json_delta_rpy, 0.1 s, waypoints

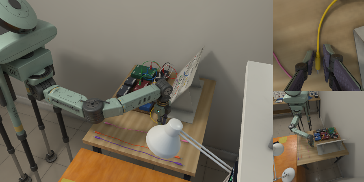R 789 288 18, 0 0 -100, 10 100 0, 18. Base. Camera 1243 -664 1059, -43 66 -61, 84 54 0

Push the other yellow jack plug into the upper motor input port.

{"arm": {"position": {"x": 0.1, "y": 0.3, "z": -0.3}, "rotation": {"roll": 0.1, "pitch": 0.0, "yaw": -0.8}, "grip": 0.00}, "base": {"forward": 0.2, "left": 0.0, "turn_left": 0.0}}
